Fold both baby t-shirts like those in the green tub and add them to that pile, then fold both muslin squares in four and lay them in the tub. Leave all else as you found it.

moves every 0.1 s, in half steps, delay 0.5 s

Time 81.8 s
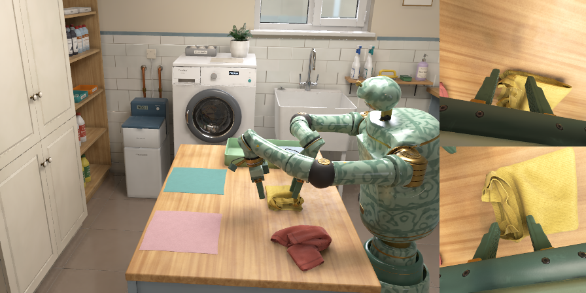C521 R573685598476597501502499600044e591636669 L543683590525597500502500600044e584637543

R497516490498500500500 L496500494
R499510480 L500498498
R500504470
R502500466
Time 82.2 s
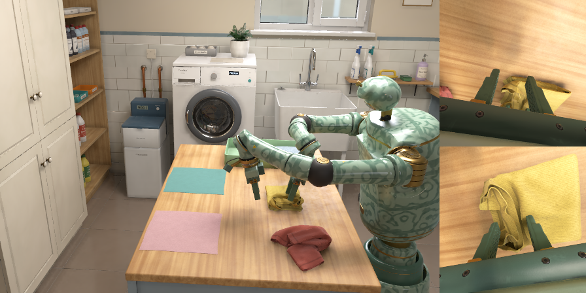C521 R570690599476597501502499600044e591639670 L539683586524597500502500600044e584637545

R500498468
R500498472
R501496478
R501486484
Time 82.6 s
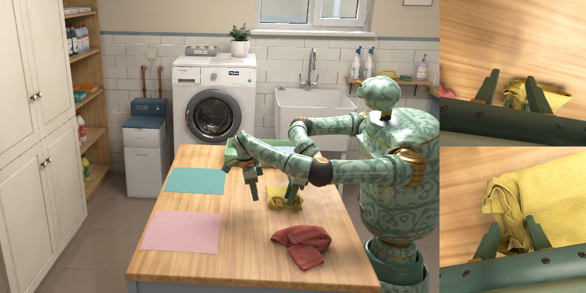C521 R569692594476597501502500600044e591640666 L538683585524597500502500600044e584637545

R501476488
R504474492
R504480496
R502488498
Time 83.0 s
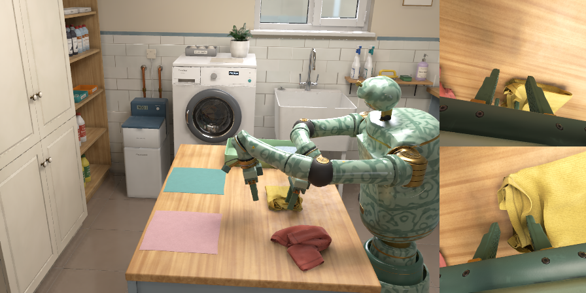C521 R569692588476597501502500600044e593640659 L538683585524597500502500600044e584637545

R500494500
hold
hold
hold
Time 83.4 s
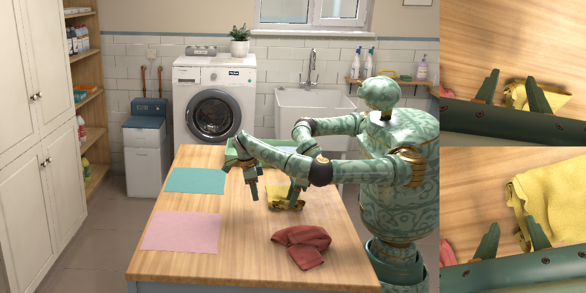C521 R569687586476597500502500600044e593637657 L538683585524597500502500600044e584637545

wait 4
R507494510500500500496 L507496510498500500496
R511486521498500502500 L511494519
R516480533 L518490531498500498500
R519480541498500500500 L522490539496500498500
R519480545496500500500 L523492543
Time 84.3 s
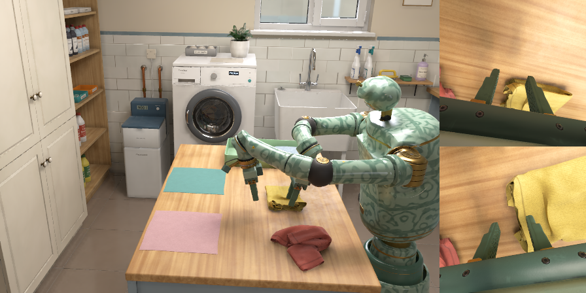C521 R569687586476597500502500600044e594637657 L538683585524597500502500600044e584637545

R519482547496500500500 L523494543496500498500
R517488547496500500500e493504551 L523494545496500498500
R517494547e495508550 L523496545496500498500
R515498545 L521500545
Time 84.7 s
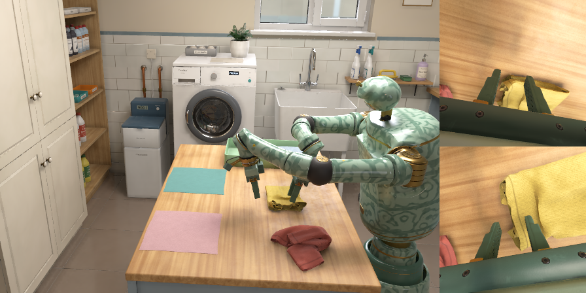C521 R572684592475597499502501600040e592635665 L541682590525597498502501600040e584635548

R513500545500500500500 L521500545
R513502547 L521502547
R511504549 L521506547
R511508549 L519508547
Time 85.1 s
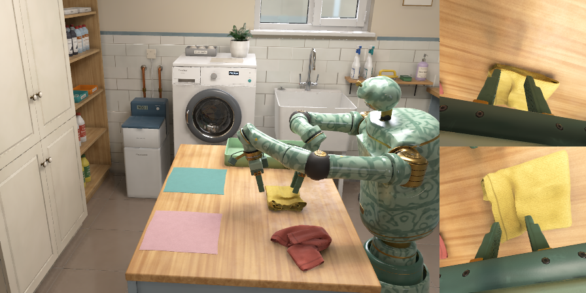C521 R575681602474597496501505600040e590635677 L545681600526597495502505600040e583634554

R511512545 L519510547
R508510538 L516510539
R506508528 L512506525
R503504514 L505502514
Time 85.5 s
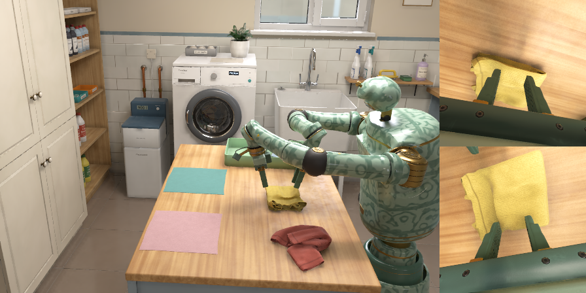C521 R578681612474596495501505600040e590636688 L550681610526596494502505600040e583634560

hold
hold
hold
hold
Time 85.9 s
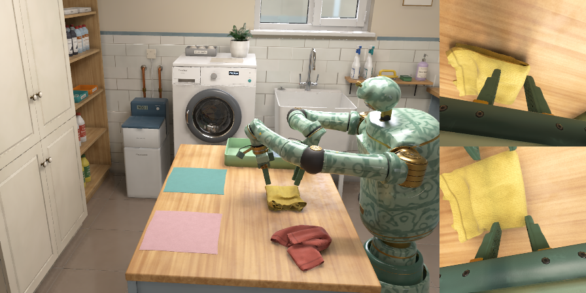C521 R580683622474596495501505600040e592638696 L553684620526596494502506600040e583635566

R500504500 L502504500
R500512500 L502512502
R500518502 L500520504
R500522502 L500526506
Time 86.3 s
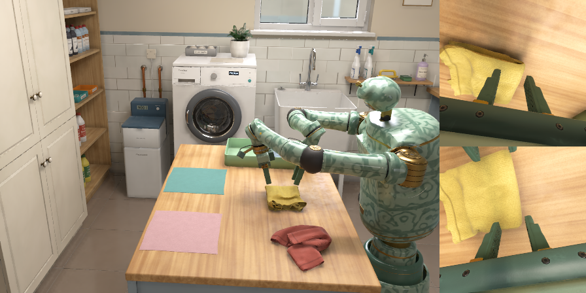C521 R580684623474597496501505600040e592638697 L553684621526596494502505600040e583635567

R502526502 L502528506
R502526502 L502528504
R500526500 L502528502
R500526500 L500526500
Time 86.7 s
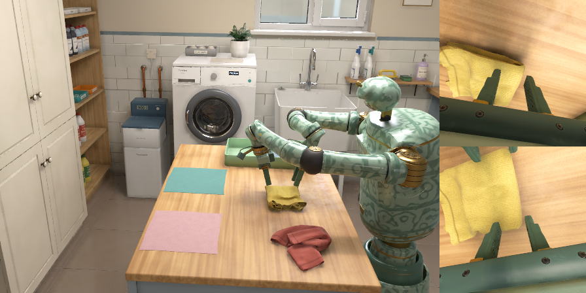C521 R580686623474597496501505600040e592639697 L553687621526596495502505600040e583637567

R500522500 L500522500
R502516500 L500514500
R502508500 L502508500
hold
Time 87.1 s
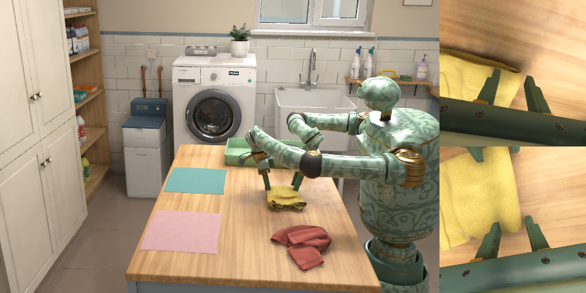C521 R580692623474597496501505600040e592643697 L554693622526596494502505600040e583641568

hold
hold
hold
R500504494502500500491 L502504494502500500491
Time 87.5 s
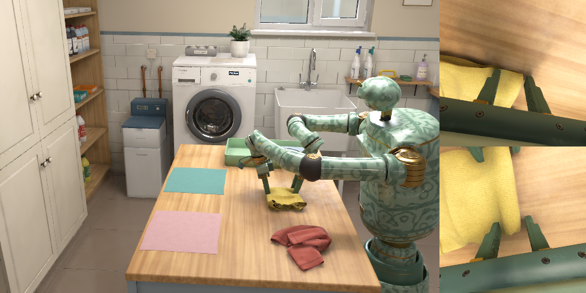C521 R580695623474596495501505600040e592645698 L554696622526596494502506600040e583643568

R501502488 L501502488
hold
hold
hold
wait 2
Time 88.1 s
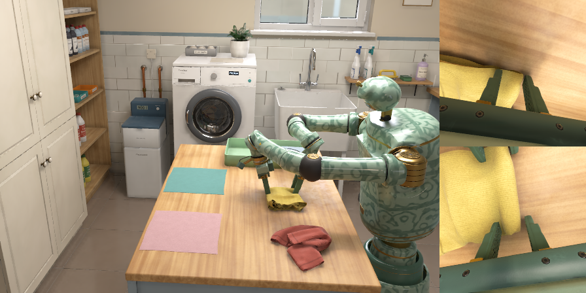C521 R580695622474596495502505600031e592645696 L554696621526596494502505600031e583643567

R500504494500500500490 L500504492500500500490
R499504488500500500490 L499504488500500500490
R500504492502500498496 L501504490500500500496
hold
R500504500500500500500
